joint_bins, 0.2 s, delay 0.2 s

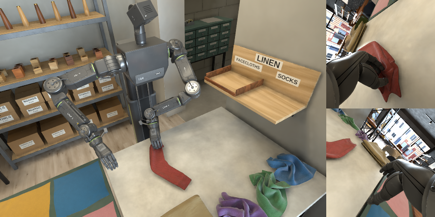R joints -51 83 16 112 31 -10 44, 432 -397 137, 25 7 -97, 93 25 26, 71, tips 12 -3 105, 18 81 105, 3 81 105, -10 81 103, -23 79 90. L joints 57 -1 -116 95 15 -79 89, 345 -115 21, 8 16 -98, -88 47 1, 21, tips 13 -23 104, 18 -56 105, 4 -57 105, -11 -57 102, -23 -57 92. Torso joints 782. Base. Camera 1139 -428 907, -73 35 -58, 48 87 -8

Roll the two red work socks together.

128 128 128 128 128 128 128 224 128 128 128 128 128 128 128 128 128 128 128 128 128 128 128 128 128 128 129 127 127 129 115 128 129 128 128 126 128 128 126 128 128 126 128 128 126 128 128 128 128 128
